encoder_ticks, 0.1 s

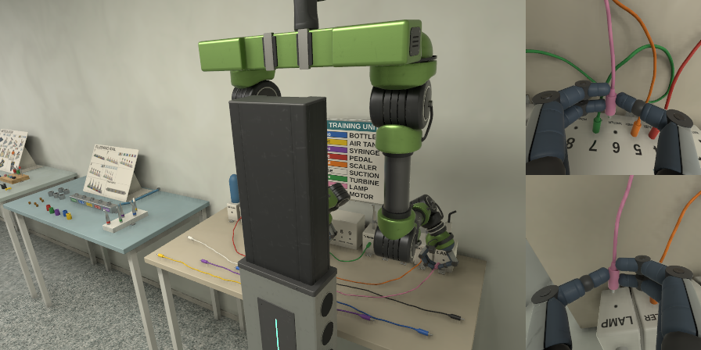R joints -5 -4 93 -38 -92 -86, 432 -256 64, -1 3 -100, 0 100 3, 7, tips 0 -12 128, 12 11 131, -12 12 131. L joints -18 -6 95 -37 -107 -67, 393 188 65, 0 2 -100, -17 98 2, 7, tips 0 11 128, 12 -12 130, -12 -15 130. Torso joints 828. Base. Camera -800 -516 866, 72 60 -33, 62 -78 -8
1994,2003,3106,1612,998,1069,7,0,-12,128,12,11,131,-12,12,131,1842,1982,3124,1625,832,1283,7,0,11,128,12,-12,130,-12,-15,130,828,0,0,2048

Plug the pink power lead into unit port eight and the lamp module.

2005,2014,3079,1599,1073,1007,0,0,-7,125,12,6,128,-12,7,128,1781,2027,3067,1626,866,1264,0,0,6,126,12,-8,128,-12,-11,128,828,0,0,2048
